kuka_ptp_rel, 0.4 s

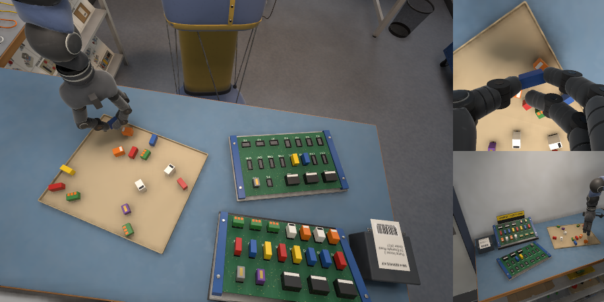R joints 126 54 -122 125 -77 15 39, 616 -334 99, 0 0 -100, -46 89 0, 14, tips 0 -19 176, 15 26 179, -15 7 173. Torso joints 593. Camera 986 -112 657, -42 13 -90, 12 99 9

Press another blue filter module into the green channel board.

PTP_REL {A1 -2.17, A2 -9.24, A3 3.56, A4 -1.89, A5 2.75, A6 2.68, A7 1.70}
GRIP(0.0)
